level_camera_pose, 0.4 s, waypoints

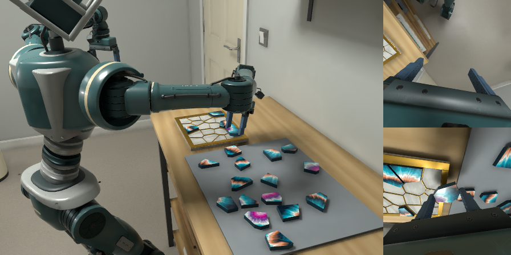R 139 551 1078, -17 98 -13, 59 0 -81, 60. L -375 362 1330, 0 100 0, -89 0 46, 110. Base. Camera 619, -2 45 89, 100 4 0
R535638520483598487559500419060 L406590583500600500411500546110 B500500500

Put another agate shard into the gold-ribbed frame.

R525641537481598491542500409057
